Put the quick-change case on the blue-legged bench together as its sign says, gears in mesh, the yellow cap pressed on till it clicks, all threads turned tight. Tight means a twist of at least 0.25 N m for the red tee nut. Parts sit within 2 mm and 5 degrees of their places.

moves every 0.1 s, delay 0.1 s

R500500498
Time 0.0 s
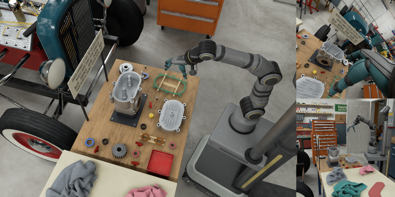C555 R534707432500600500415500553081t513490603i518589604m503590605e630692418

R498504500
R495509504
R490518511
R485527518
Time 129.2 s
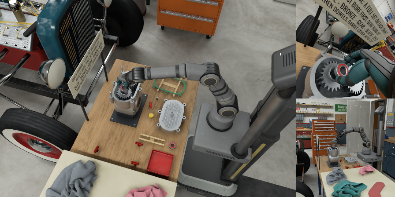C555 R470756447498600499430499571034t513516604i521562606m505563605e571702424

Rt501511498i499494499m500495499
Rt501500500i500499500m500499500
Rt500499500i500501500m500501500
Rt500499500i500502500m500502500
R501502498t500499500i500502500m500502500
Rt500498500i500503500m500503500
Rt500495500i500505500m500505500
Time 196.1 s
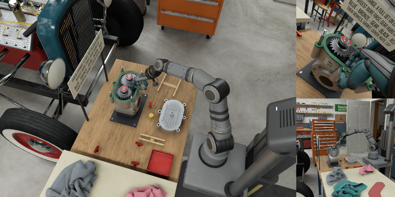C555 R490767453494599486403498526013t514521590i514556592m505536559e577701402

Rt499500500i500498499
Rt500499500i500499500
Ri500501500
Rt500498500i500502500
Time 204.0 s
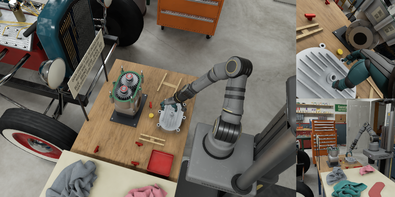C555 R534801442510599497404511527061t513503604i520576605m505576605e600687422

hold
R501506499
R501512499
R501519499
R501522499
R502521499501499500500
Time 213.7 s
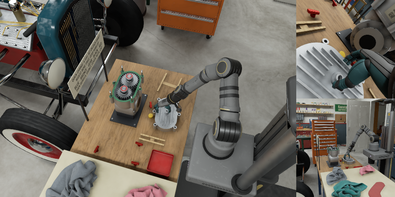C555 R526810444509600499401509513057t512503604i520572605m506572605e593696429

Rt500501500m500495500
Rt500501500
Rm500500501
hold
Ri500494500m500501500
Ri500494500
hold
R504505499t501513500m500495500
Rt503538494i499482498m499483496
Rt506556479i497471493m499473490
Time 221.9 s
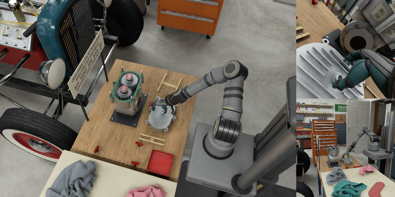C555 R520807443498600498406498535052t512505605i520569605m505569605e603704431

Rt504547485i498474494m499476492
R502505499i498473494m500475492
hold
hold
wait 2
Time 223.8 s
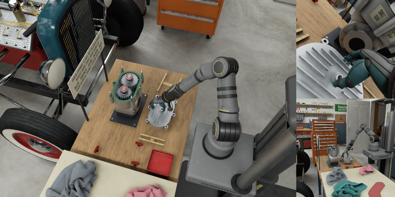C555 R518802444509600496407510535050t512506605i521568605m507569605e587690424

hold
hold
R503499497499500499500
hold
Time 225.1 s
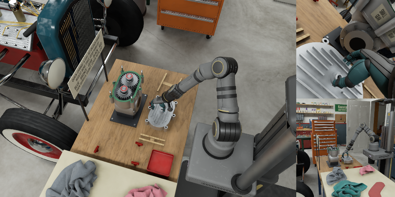C555 R518802443510599496407511535050t514506605i521568605m507568605e586689424

hold
hold
hold
hold
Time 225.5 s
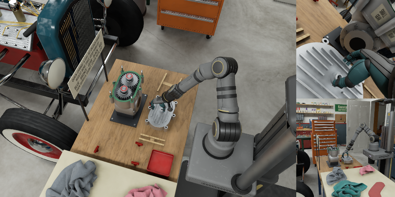C555 R518802443510599496407511535050t514506605i521568605m507568605e586689424

hold
hold
hold
hold
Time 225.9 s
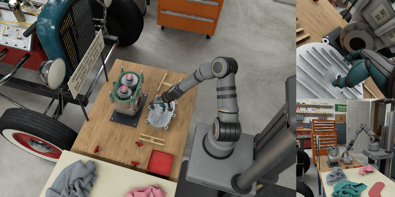C555 R518802443510599496407511535050t514506605i521568605m507568605e586689424

hold
hold
hold
hold
hold
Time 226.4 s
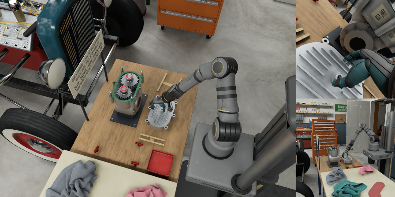C555 R518802443510599496407511535050t514506605i521568605m507568605e586689424

hold
R503495497
R503490498
R503483500
R502477501
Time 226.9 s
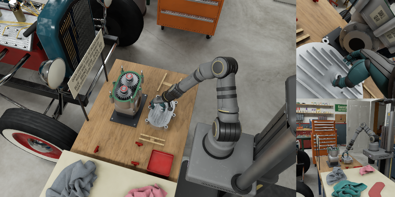C555 R518800443510599496407511535050t514506605i521568605m507568605e585687422

R502470504500499499500
R501464506
R499455509
R497449511
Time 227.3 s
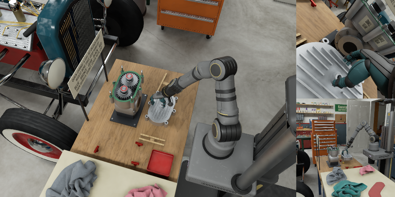C555 R518789446510599496407511534050t514506605i521568605m507568605e579677411

R496443513500499499500
R496441514
R495440515500499499500
R494440515500499499500
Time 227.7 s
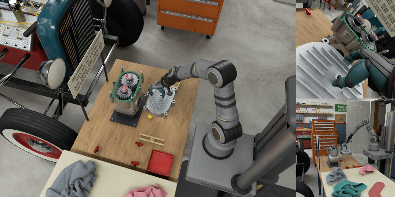C555 R516773450511599496406511533050t514506605i521568605m507568605e575671400

R492441514
R490441513500498500500
R486443512
R483446510t503547485m498476492
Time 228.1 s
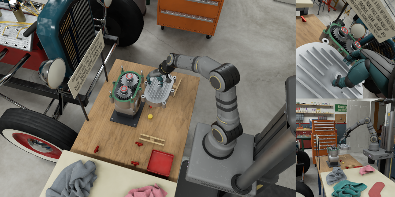C555 R512754455510599497406511532050t514506605i521568605m507568605e576668393

R480452508500499499500
R478459505
R474466503500499499500
R471472501
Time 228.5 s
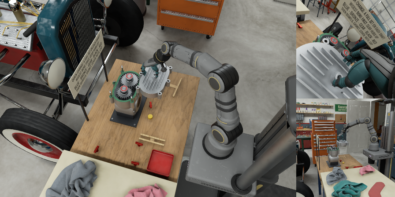C555 R505739458511599497406511531050t514506605i521569605m506568605e575668392

R465478500500498500500
R461485499
R456491498500498500500
R453496498
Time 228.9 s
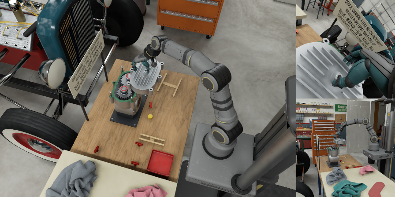C555 R492733458511599497405511529050t514506605i521569605m505568605e569671395

R454499499500498500500
R458502499
R466505500
R473506499500499500500t502547485i497474494
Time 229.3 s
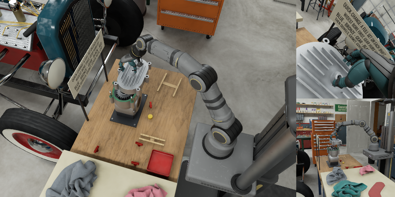C555 R476734458511599497405511527050t514506605i521569605m505568605e559678400

R482506500
R489506499
hold
R501500498
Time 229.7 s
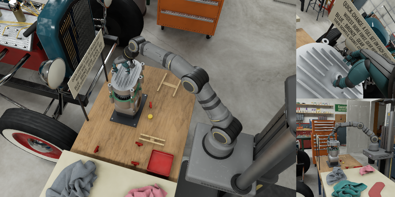C555 R469737458511599497404511527050t512506605i521569605m505569605e553685403

R503498498
hold
hold
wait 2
R504495499
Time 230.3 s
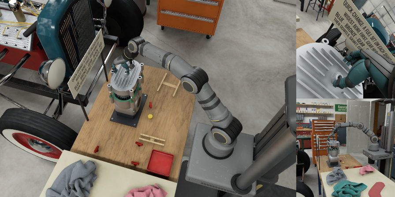C555 R469737458511599497404511527050t512506605i521569605m505569605e553685403

hold
R503495499
hold
hold
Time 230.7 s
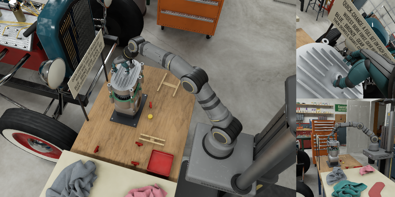C555 R468737459511599497404511527050t512506605i521568605m505569605e552686404

R504497498
hold
hold
R503500498
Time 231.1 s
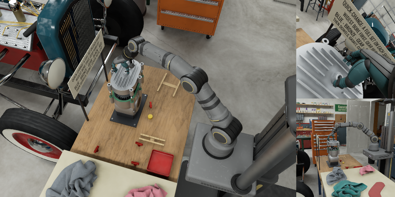C555 R468737459511599497404511527050t512506605i521569605m505569605e552686404

R503504498500501499500
R503506498
R503506498
R503505498t505547485
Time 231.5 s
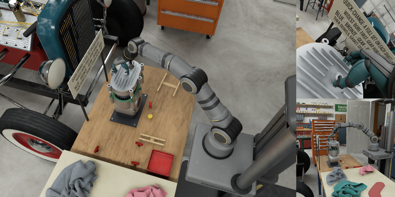C555 R468739459511599497405511527050t512506605i521569605m505569605e552686404

R504506498
R504506498
R504505498
R503502498
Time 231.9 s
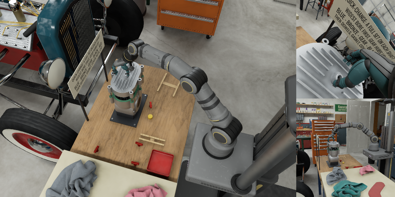C555 R468742459511599497405511528050t513506605i521569605m505569605e552686404

hold
hold
hold
R504500497
R504503497
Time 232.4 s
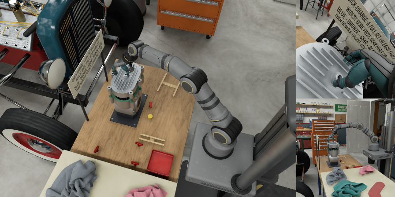C555 R468743459511599498405511528050t513506605i521569605m505569605e552686404

R503506497500499500500
R503506498
hold
hold
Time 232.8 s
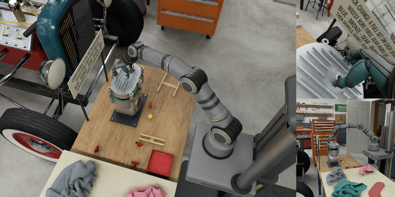C555 R468745459511599498404511527050t513506605i521569605m505569605e552686404

hold
R503497498
hold
hold
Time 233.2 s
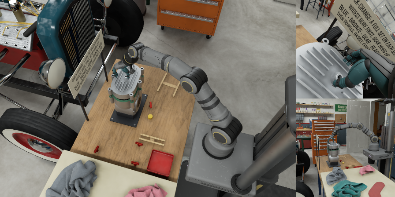C555 R468746459511599498404511527050t513506605i521569605m505569605e552686404

R503500498
R503503499
R503506499
R503506499
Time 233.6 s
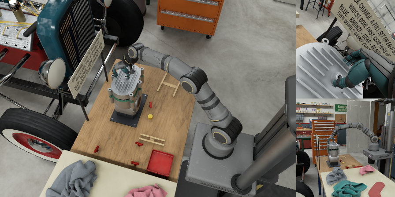C555 R468747459511599498404511527050t513506605i521569605m505569605e552686404

hold
hold
hold
R503497498
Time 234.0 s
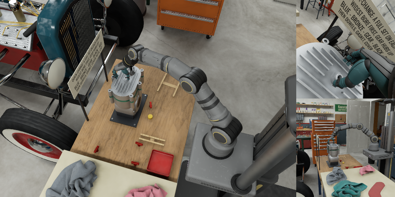C555 R468749459511599498404511527050t513506605i521569605m505569605e552687404

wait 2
R504499498
R504501497
R504503498
R503503498
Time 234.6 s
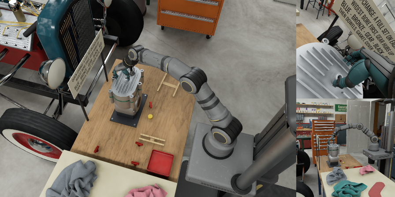C555 R468750459511599498404511527050t513506605i521569605m505569605e552687404

R503502498
R503501498
hold
hold
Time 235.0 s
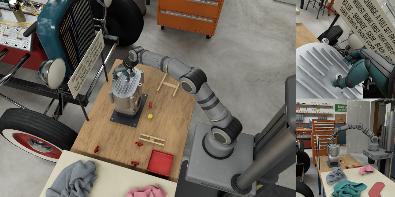C555 R468752459511599498404511527050t513506605i521569605m505569605e552687405

hold
R503500498500500500500t503537491i498480496m499481494
Rt501510500i499496500m500494499
Rt500496500i500503500m500502500
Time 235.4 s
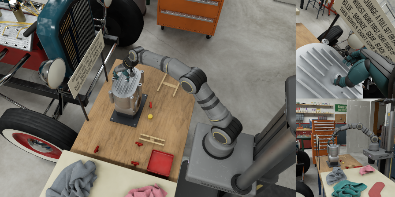C555 R468752459510599498404510527046t513509605i521566605m505567605e552687405

Rt500496500i500504500m500503500
Rt500496500i500504500m500503500
Rt500497499i500503500m500503500
Rt500494499i500505500m500506500
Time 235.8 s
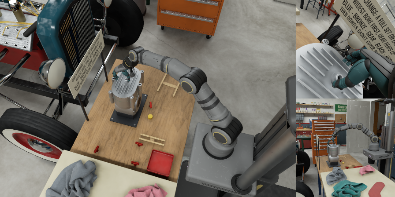C555 R468752458511599498404511527055t513504605i521571605m505571605e551687405

Ri500508500m500509500
Rt500498500i500506500m500506500
Rt500501500i499502500m500502500
R503499499t500503501i499498500m500498500
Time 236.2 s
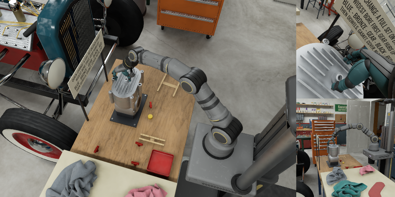C555 R468752458511599498404511527066t513499604i521578606m505578605e551687405

R503493499t500503500
R502486497t500504500m500498500
R496480489t500509500i500494500m500493500
R489477479t500512500i500489500m500488500
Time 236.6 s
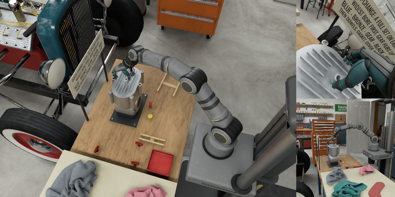C555 R468749458511599498404511527060t513503604i520576606m505576605e552687404

R479482464500501501500t500512500i500489500m500488500
R471489452t500511500i500489500m500489500
R467500443t500505499i500498499m500497499
R466509441500501501500t501519496i499491498m500491497
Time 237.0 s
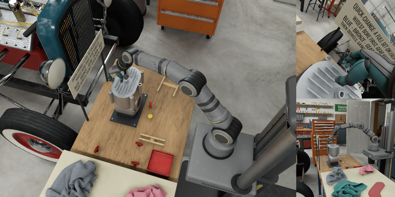C555 R460743446510599498404510528034t513516605i520563606m505563606e550685399

R468519441501501502500t500501500i500497500m500498500
R470527443501502502500t501508499i500494500m500495499
R474535446t502520493i499487497m500488497
R476541449500502502500t500496501i500501500m500501501
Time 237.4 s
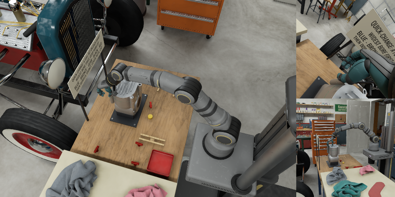C555 R449750427509600499405509529021t513525603i520558605m505558604e545685391

R480547452t499491502
R483552455500502503500i501508502
R486556458501502503500
R488557460501502503500
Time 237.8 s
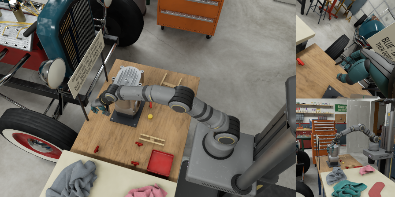C555 R441765411507600498405507531025t513521604i520559605m505559605e539690383

R490558461501502503500
R491559463501502503500
R491559463500503503500
R490558463500503503500
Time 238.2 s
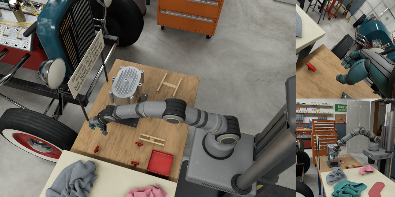C555 R437785398504600499406504534028t512519605i520559605m505559605e532698376

R491554465
R492549470501502502500
R496539479501502502500
R498529487
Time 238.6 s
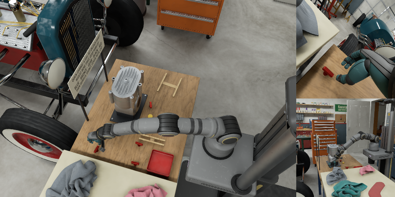C555 R433803387502600500407502536028t512519605i520559605m505559605e527712368

R501516494
hold
R503501500500500501500
hold
